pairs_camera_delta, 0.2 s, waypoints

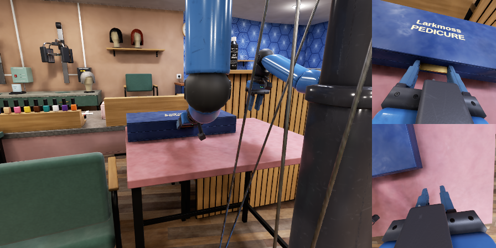R 314 -78 980, -7 88 47, 96 -7 27, 30. L 4 6 969, -24 28 93, 96 -7 27, 70. Base. Camera 309, 0 -97 -25

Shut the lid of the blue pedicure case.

R: position x=+0 y=+1 z=+2 rotation rx=-0.1 ry=+0.0 rz=+0.0 | L: position x=+1 y=+10 z=+3 rotation rx=-1.7 ry=+0.2 rz=-0.7 grip=-8 | base forward=+0 left=+0 turn_left=+0.0
